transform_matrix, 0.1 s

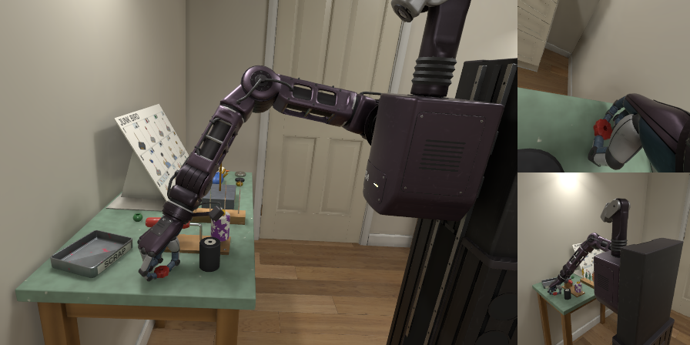R 537 87 1, 0 0 -100, 57 82 0, 13, tips 16 21 91, 16 56 92, 6 38 53, -9 36 47, -18 36 43. Base. Camera 338 602 400, 3 -95 -30, -100 -5 7
matrix: -0.823 0.568 0.004 0.537 0.568 0.823 0.001 0.087 -0.002 0.003 -1.000 0.001; gripper: 0.013; thumb: 0.016 0.021 0.091; index: 0.016 0.056 0.092; middle: 0.006 0.038 0.053; ring: -0.009 0.036 0.047; little: -0.018 0.036 0.043
base: 0.000 0.000 0.000

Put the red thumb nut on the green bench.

matrix: -0.823 0.568 0.003 0.537 0.568 0.823 0.001 0.087 -0.002 0.003 -1.000 0.000; gripper: 0.000; thumb: 0.016 0.028 0.089; index: 0.016 0.047 0.088
